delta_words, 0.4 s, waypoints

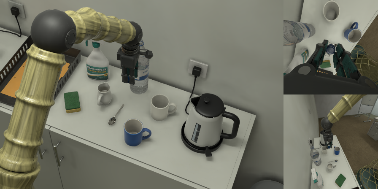R -13 1302 1155, 0 100 0, -27 0 -96, 27. Camera 1553, 2 77 63, 100 -3 0

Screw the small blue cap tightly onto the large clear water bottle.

R right 15 up 89 away 83 ccw 24 close 27
